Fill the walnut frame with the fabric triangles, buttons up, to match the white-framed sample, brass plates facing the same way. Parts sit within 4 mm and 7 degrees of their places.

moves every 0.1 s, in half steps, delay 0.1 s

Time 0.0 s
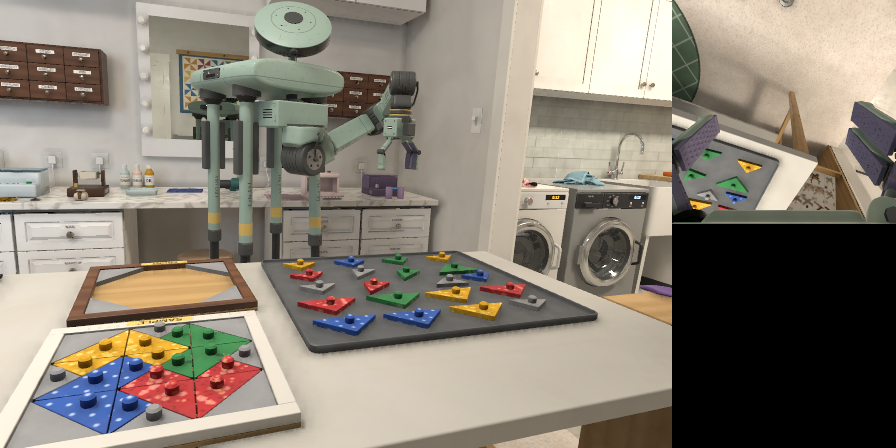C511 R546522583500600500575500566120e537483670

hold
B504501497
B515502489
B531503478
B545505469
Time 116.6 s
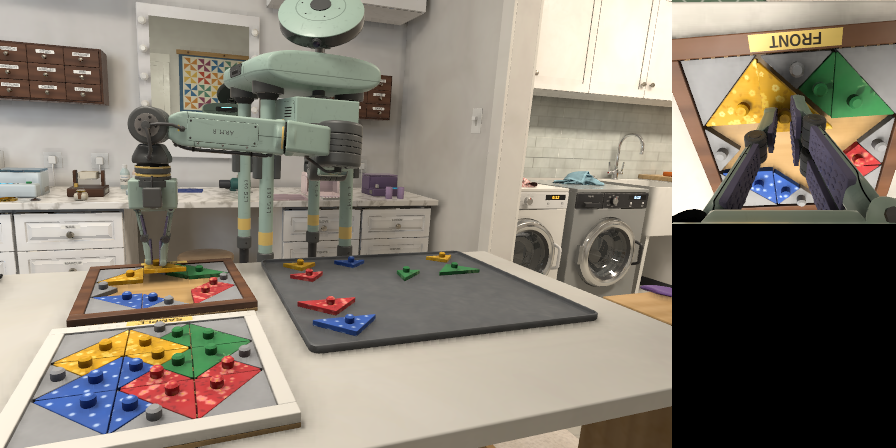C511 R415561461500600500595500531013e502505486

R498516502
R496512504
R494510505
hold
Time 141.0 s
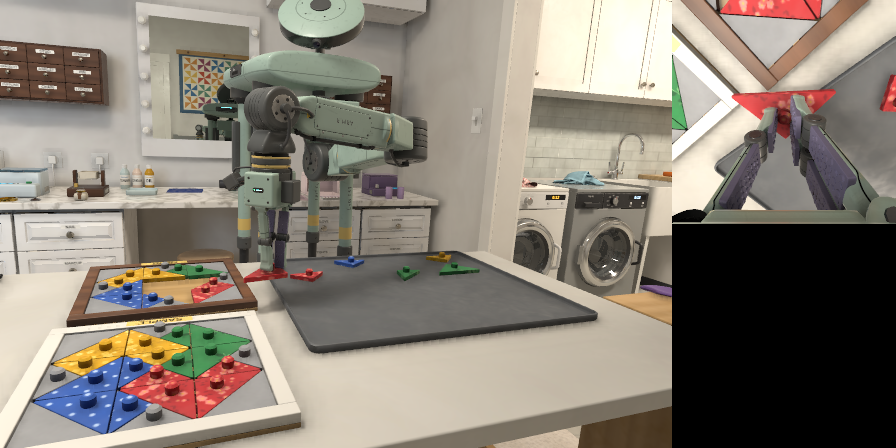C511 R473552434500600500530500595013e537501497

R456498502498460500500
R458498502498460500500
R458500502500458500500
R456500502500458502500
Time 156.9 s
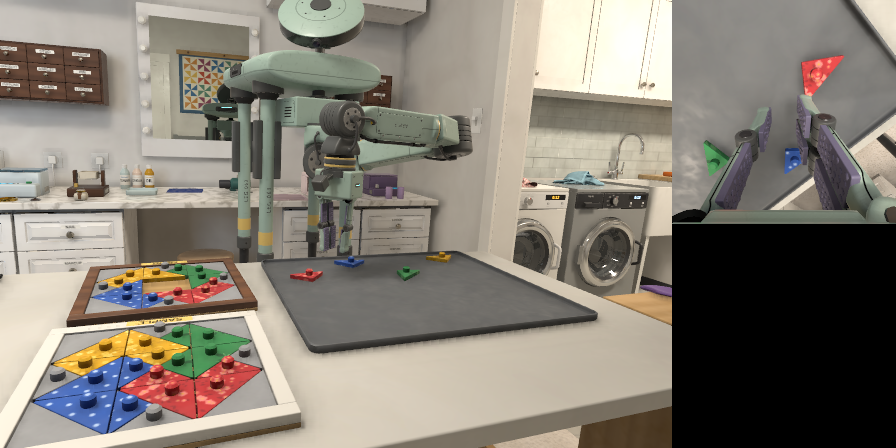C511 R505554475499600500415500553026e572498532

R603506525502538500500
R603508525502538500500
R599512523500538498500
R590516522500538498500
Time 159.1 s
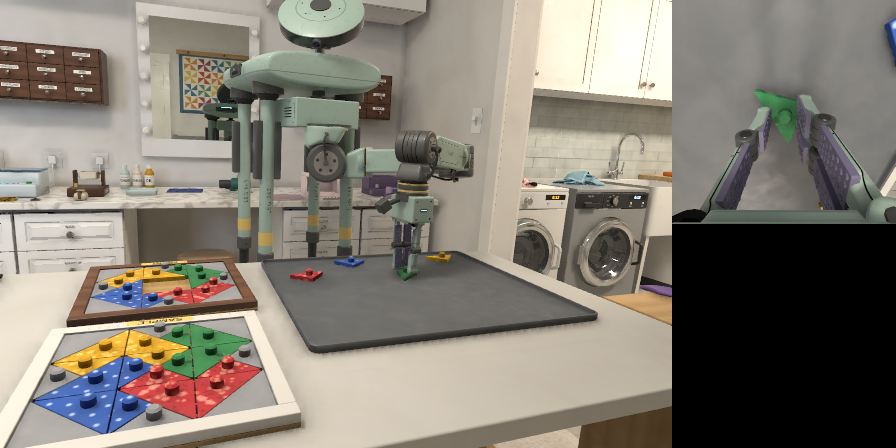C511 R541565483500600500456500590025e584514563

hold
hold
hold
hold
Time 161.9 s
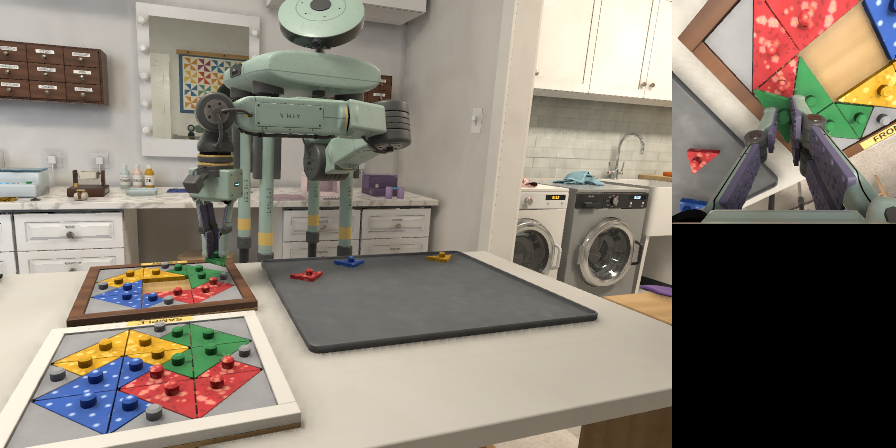C511 R443554455500600501404500527013e525494493

R440524482498478500500
R467522489498484500500
R487512495
hold
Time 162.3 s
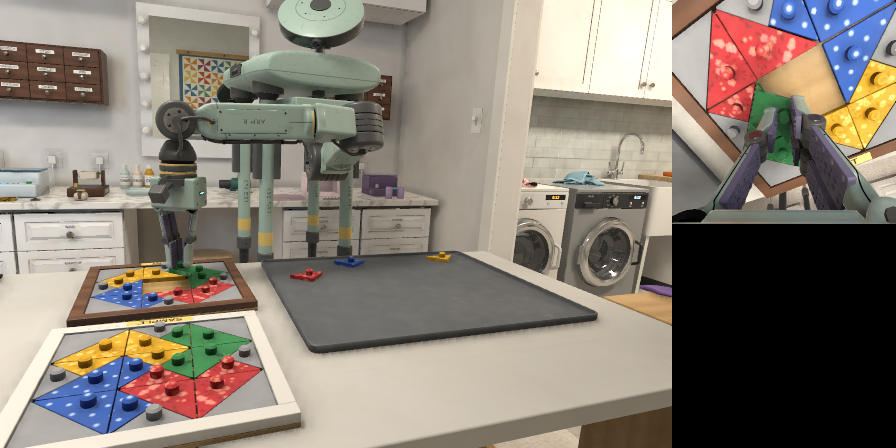C511 R430558451501600500401501512013e512496489

hold
R502512500
R502526500
R502528500
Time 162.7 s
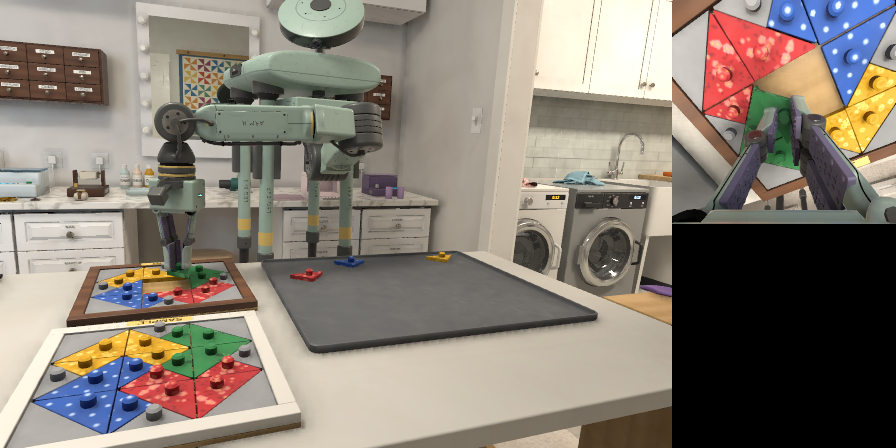C511 R430560451500600500401500511013e512497489

R500520500
R500514500
R502512500
R502508500
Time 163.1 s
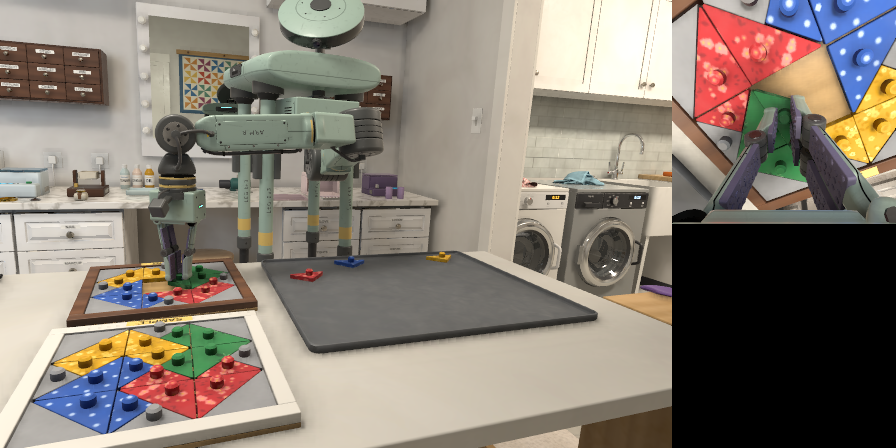C511 R430564451500600500401500511013e512499488

hold
hold
R500502500500502500513
hold
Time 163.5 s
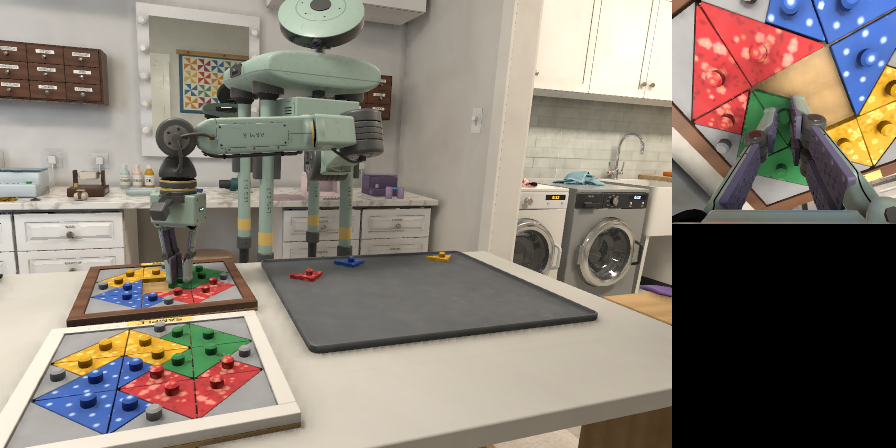C511 R430565451500600500401500511013e513499488

hold
hold
hold
hold
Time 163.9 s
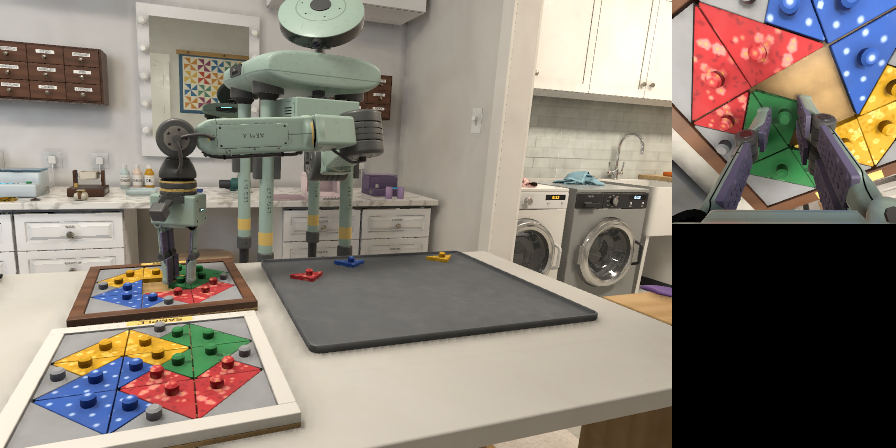C511 R430566451500600500401500512026e513499488

R500496500
R500486500
R502474502
R519462506500502500500
R542456514500506500500
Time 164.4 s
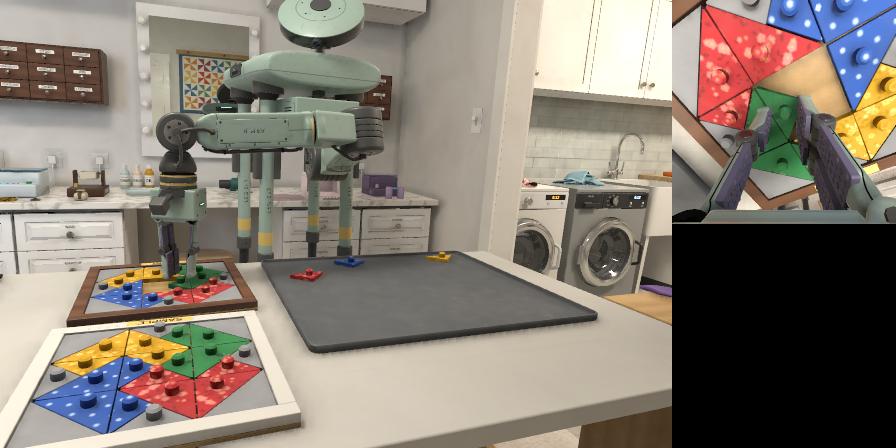C511 R431562451500600500401500512026e513498489

R569462524500508500500
R589472530502508500500
R600482535502506500500
R604488534502506500500e597498545
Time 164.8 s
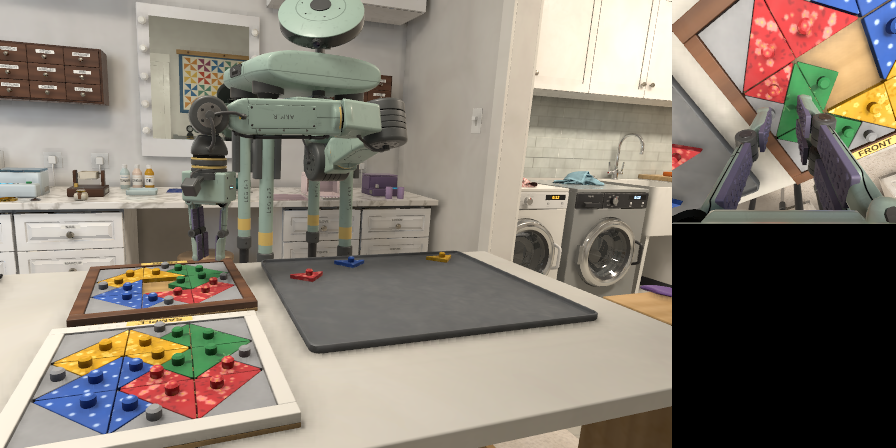C511 R446555457500600500401500517026e525493494

R602494535502508500500
R602498535502508500500
R604504536500508500500
R602508535500508500500
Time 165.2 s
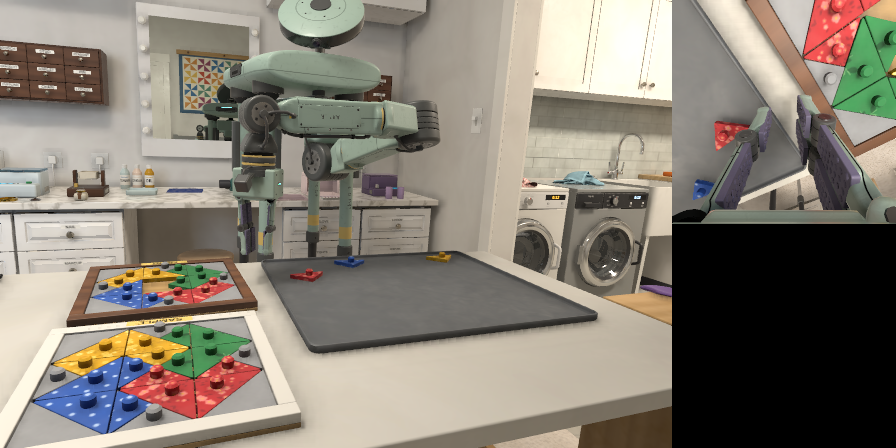C511 R466554464500600500402500522026e545493504

R596516533502508498500
R585520528502508498500
R560526520502506500500
R542528514502506500500
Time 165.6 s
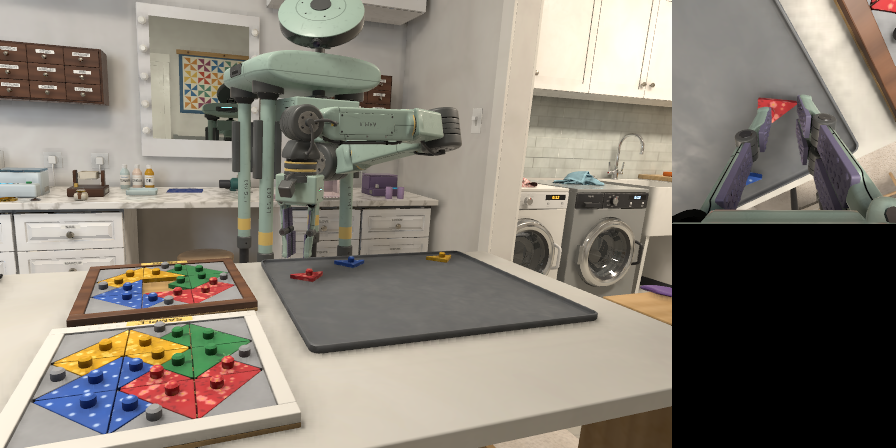C511 R485557470500600499404500528026e560495518

R519520506
R506508501
hold
hold
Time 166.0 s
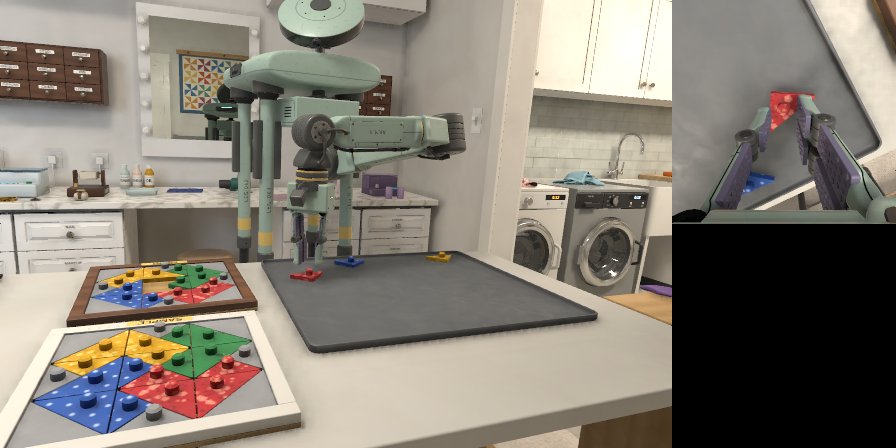C511 R489560472500600500405500530026e564497522

R500516500
R502528500
R502528500
R500518498
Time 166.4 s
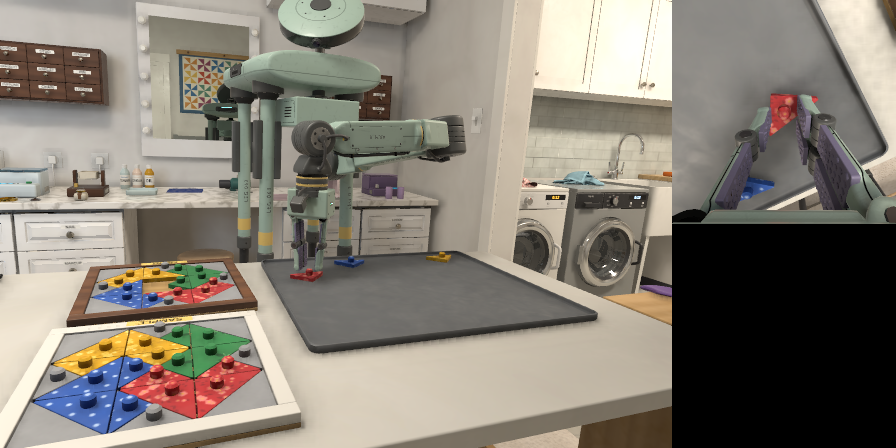C511 R489564472500600500404500530026e564498521

R500508500
hold
hold
hold
R500500500500500500474
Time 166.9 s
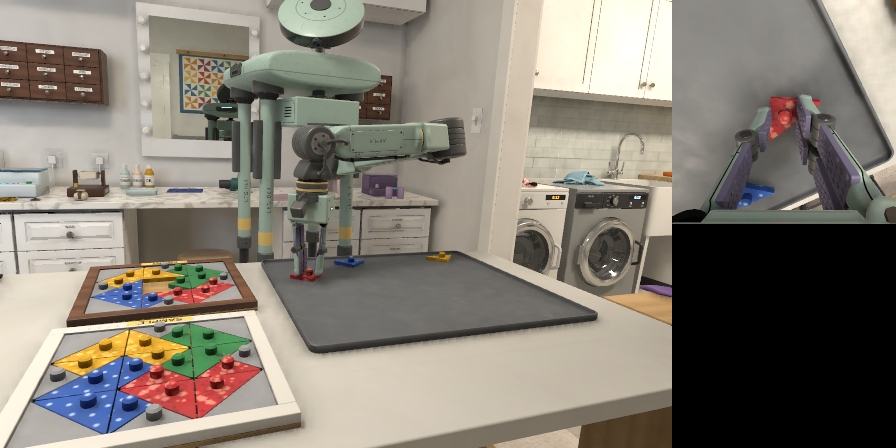C511 R489565472500600500404500530026e565500521

hold
hold
hold
hold
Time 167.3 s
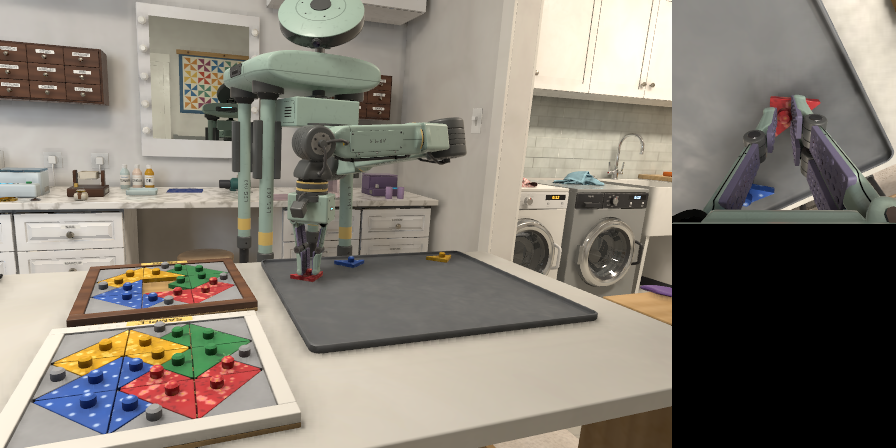C511 R489565472500600500404500530014e565500521

hold
hold
hold
R500490500
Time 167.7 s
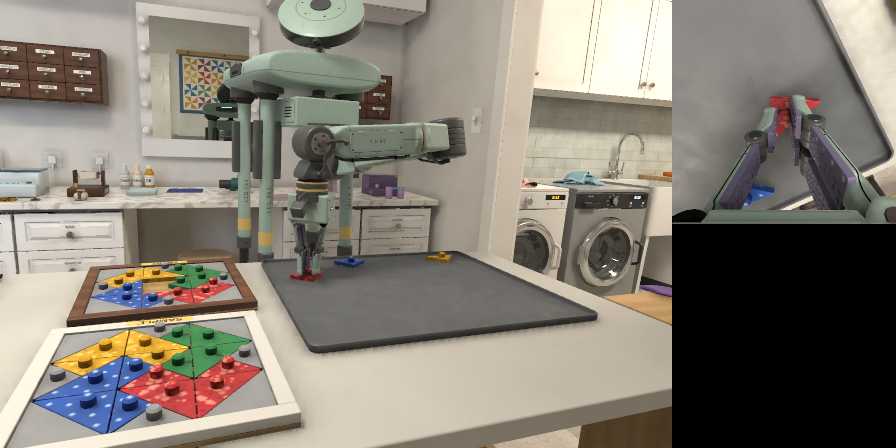C511 R489565472500600500404500530013e565500521

R500474500
R498464498500508500500
R494470497500524500500
R487478495500536500500
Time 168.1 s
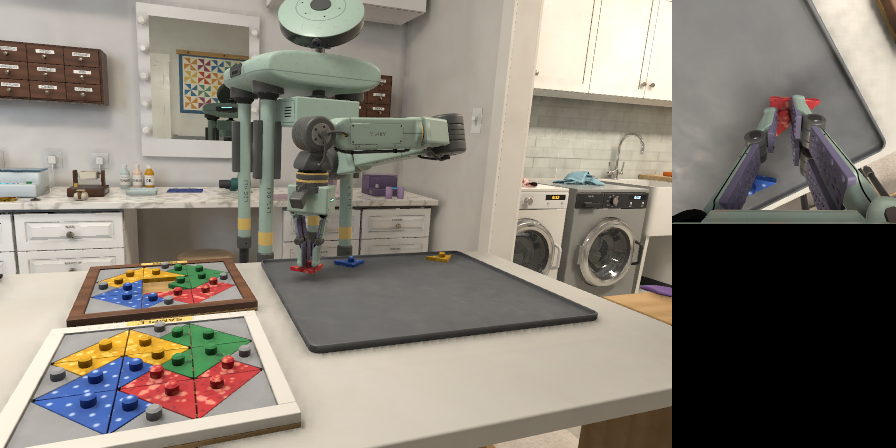C511 R489560471500600500406500533013e564498521

R481482492500540500500e488508483
R475482490500542500500
R473486488500540500500
R473488487500540500500
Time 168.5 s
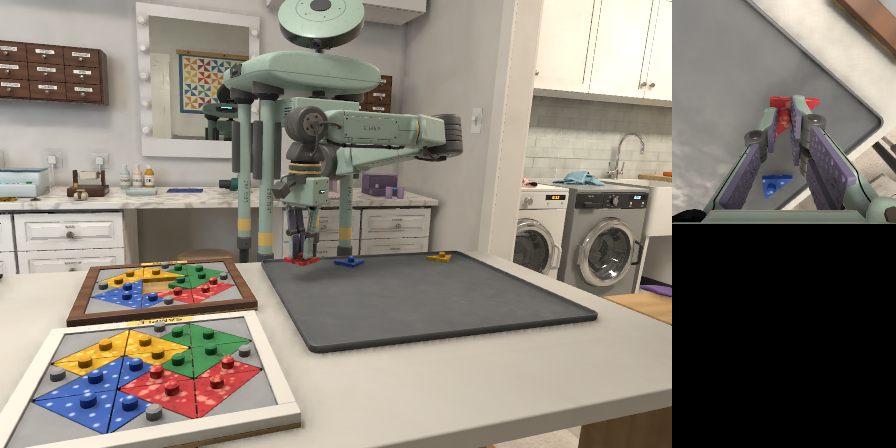C511 R485556470500600500419500559013e562498518

R471490487500540500500
R471492487500540500500
R469492487498540500500
R471494487498538500500
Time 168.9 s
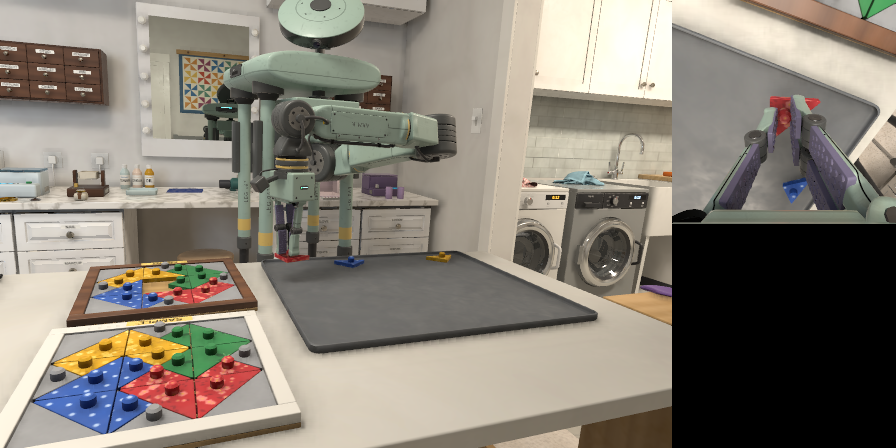C511 R479554467500600500440500580013e557499513

R471494487500540500500
R471496487500540500500
R469496487500540500500
R469496487500540500500
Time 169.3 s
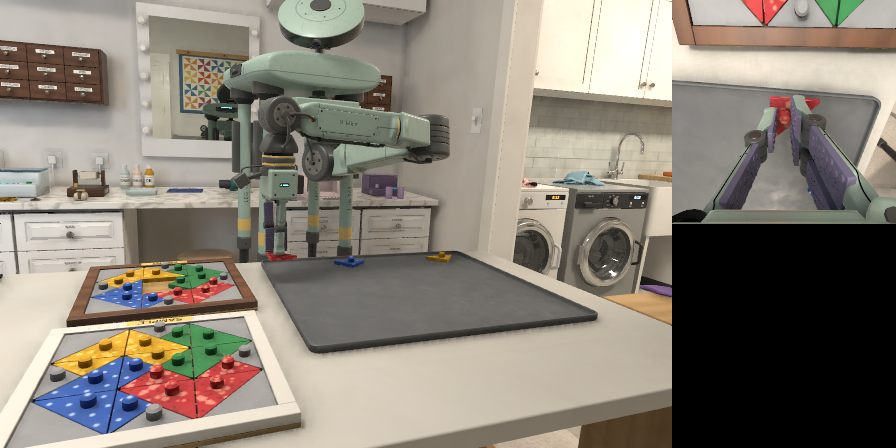C511 R472553464500600500468500595013e551500507

R471496487500540500500
R469498487500540500500
R469498487500540500500
R469498487500540500500
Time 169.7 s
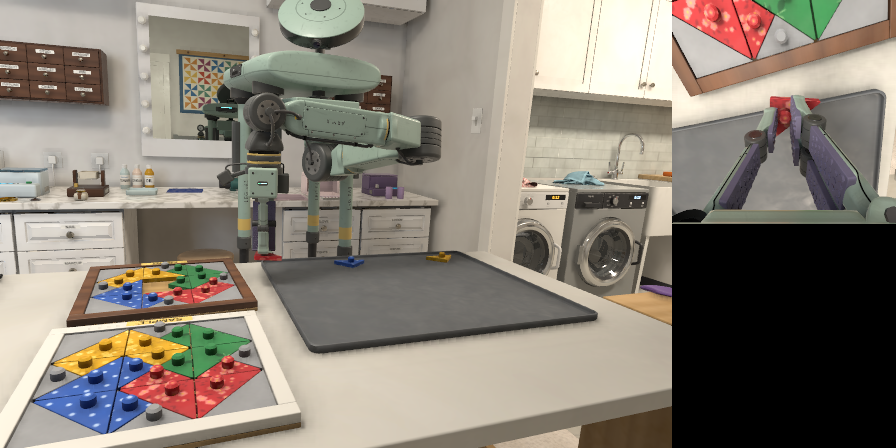C511 R465553461500600500497500600013e545501502

R471498487498540500500
R469498487498540502500
R469498487500540502500
R469500487500540500500
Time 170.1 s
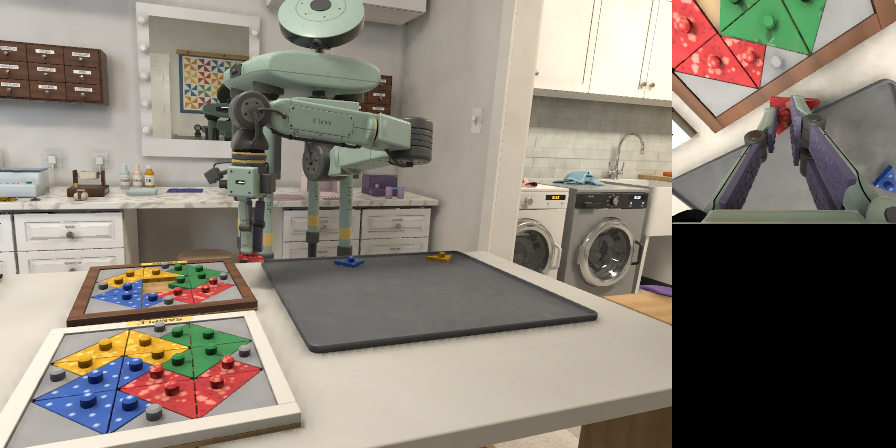C511 R460552459500600500522500598013e541502499

R468500485500540500500
R471500487500540500500
R471500487500540500500
R471500487498540500500
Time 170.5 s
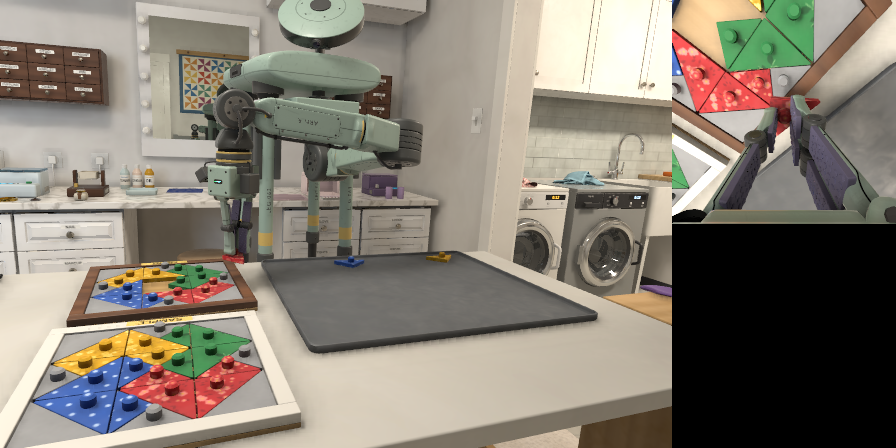C511 R453552456500600500549500587013e535503495

R469500487498540500500
R469502487500540500500
R469502487500540500500
R471502487500540500500
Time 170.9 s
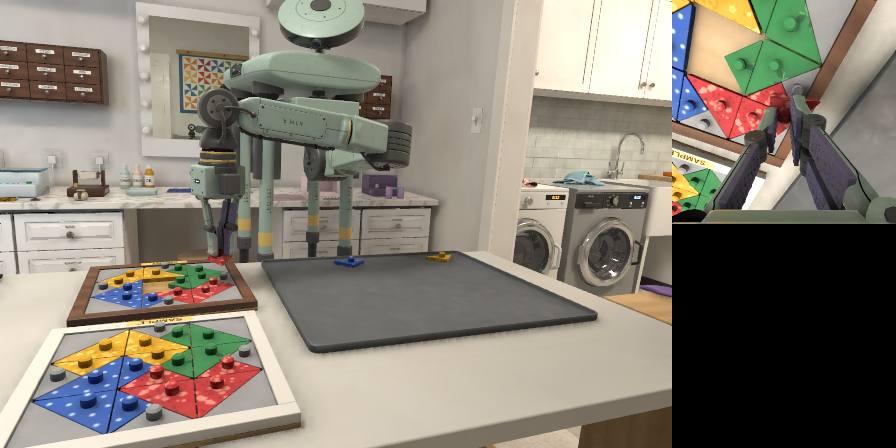C511 R447552453500600500572500569013e528504492

R471502487498540500500
R471504487498538500500
R469504487500540500500
R469504487500540500500
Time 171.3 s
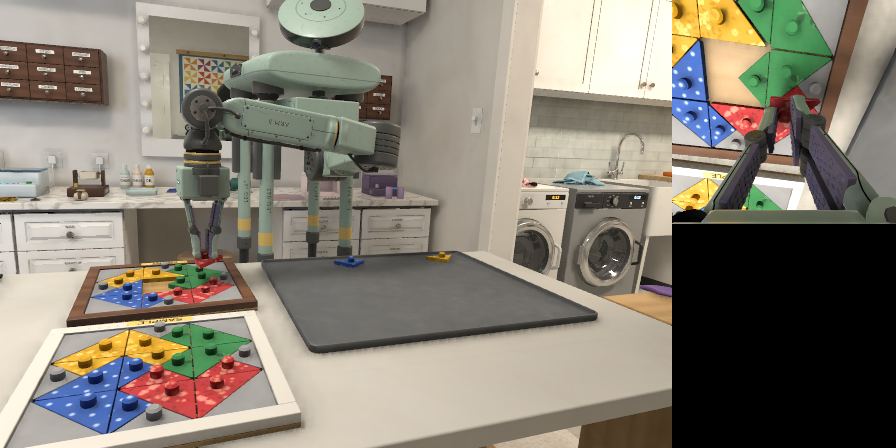C511 R441553450500600500589500546013e522505490

R469504487500540500500
R471504487500540500500
R471506487500540500500
R471508487498538500500
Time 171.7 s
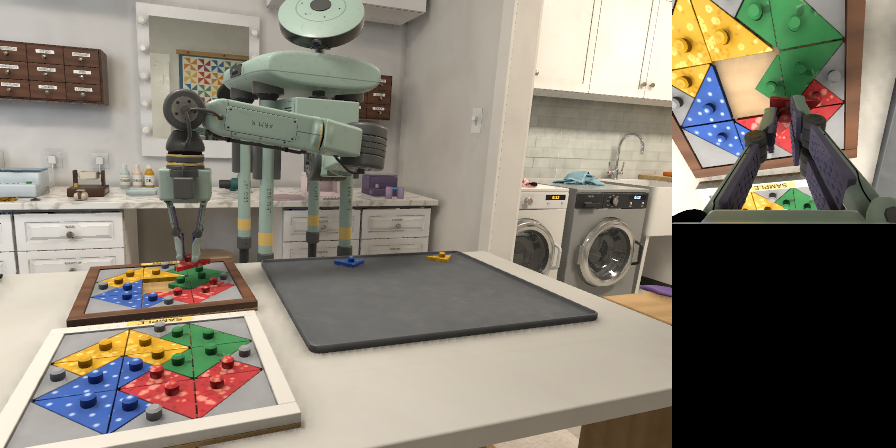C511 R434554447500600500598500518013e515506488

R471510487498540502500
R473512488500540502500
R475514490500540500500
R481516492500538500500
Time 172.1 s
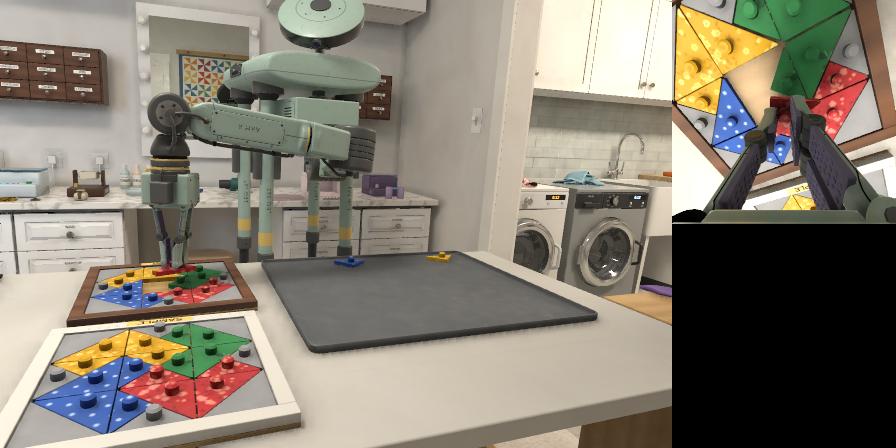C511 R428556445500600500599500489013e509507486

R489514495498534500500
R496510496498524500500
R498504500500512500500
hold
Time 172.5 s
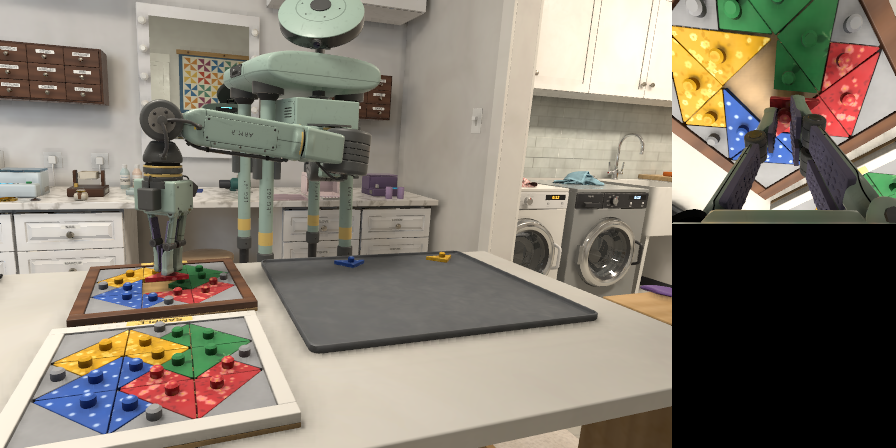C511 R426559444500600499595500469013e506509486

R500500500
hold
R500508500500502500500
R500520500500506500500
R500528500500508500500
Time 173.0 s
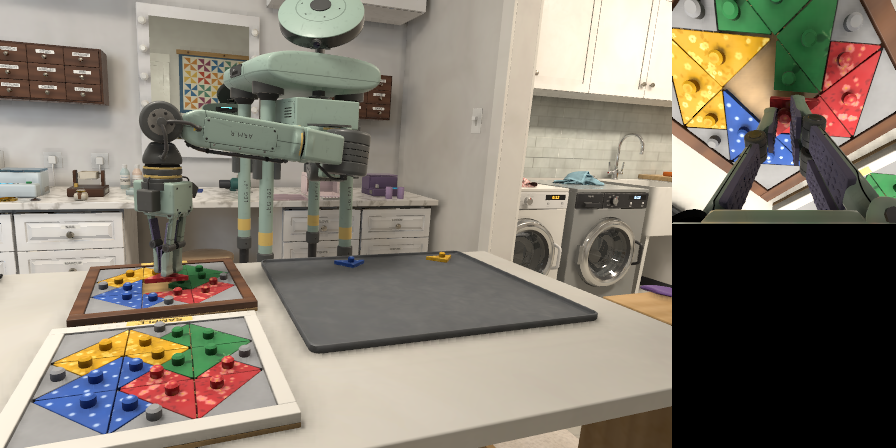C511 R426560444500600500594500467013e506509486

R500524498
R500518500
R502512500
R504508500
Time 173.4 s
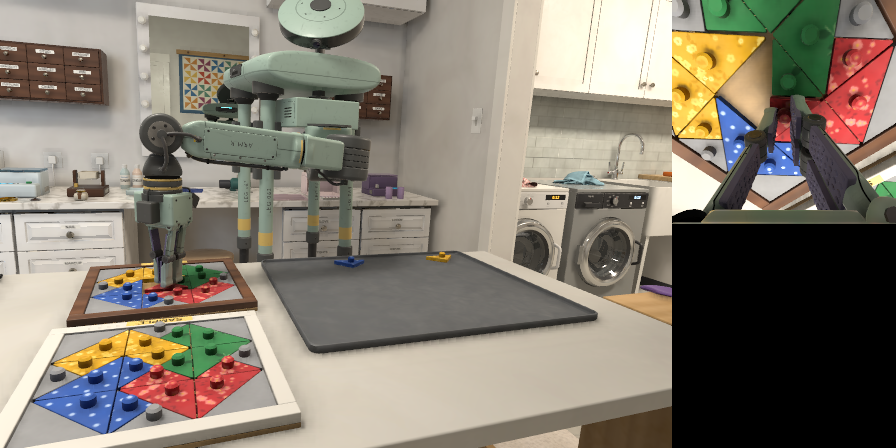C511 R426564444500600500594500465013e506511485

R502506500
hold
hold
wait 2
R500502500500500500513
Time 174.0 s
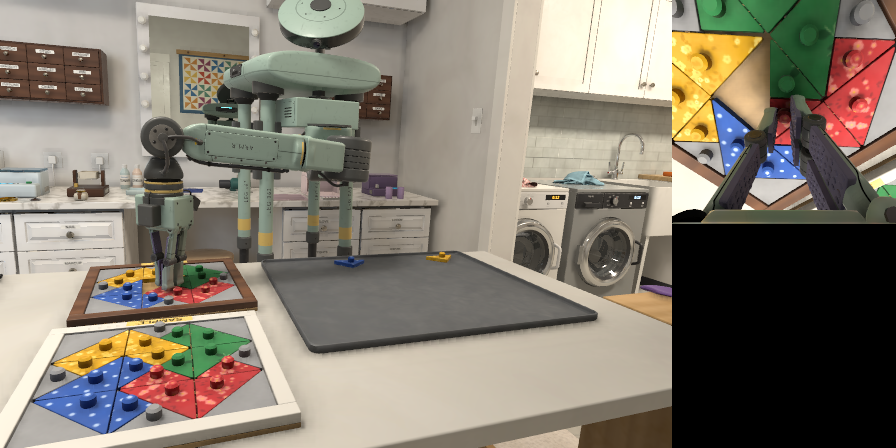C511 R427565444500600500594500465013e507512485

hold
hold
hold
hold
